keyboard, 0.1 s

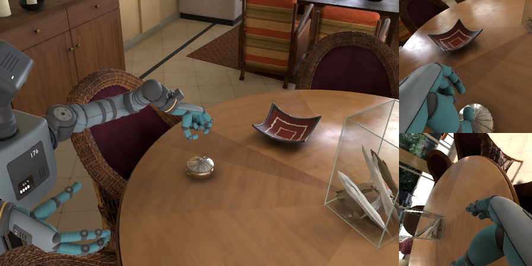R -204 548 565, 76 8 64, 57 37 -73, 96, tips 15 -12 123, 21 106 124, 4 106 125, -13 107 122, -28 104 102. L 13 706 1057, 31 91 -29, -75 4 -66, 14, tips 18 -27 107, 17 -67 108, 6 -44 74, -10 -40 66, -22 -39 59. Camera 846, 1 55 84, 100 -1 0

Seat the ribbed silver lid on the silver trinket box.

esc
